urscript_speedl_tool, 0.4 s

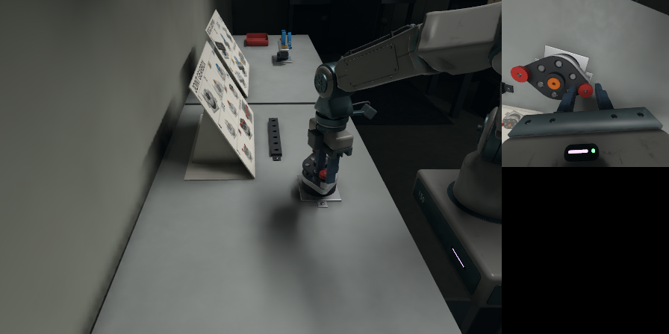R 168 473 696, 0 100 0, 35 -1 -94, 37. Camera 563, -1 55 84, 100 1 0

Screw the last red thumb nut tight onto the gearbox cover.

speedl(in_tool([-0.001, 0.001, -0.001, 0.00, 0.00, -2.05]), a=5)
rq_move(170)
